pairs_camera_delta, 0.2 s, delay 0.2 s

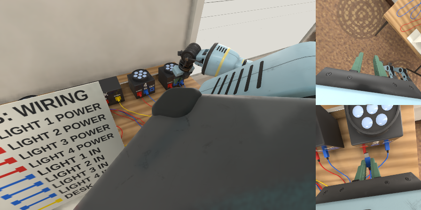R 115 -143 744, -16 42 90, 88 -35 32, 14. L -465 499 -134, -29 49 82, 54 -62 57, 30. Base. Head -58 48. Camera 566, 0 -67 -74

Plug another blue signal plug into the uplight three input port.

R: position x=+25 y=-22 z=+10 rotation rx=-0.1 ry=+2.1 rz=+2.2 grip=-14 | L: position x=+0 y=+0 z=+0 | base forward=+0 left=+0 turn_left=+0.0
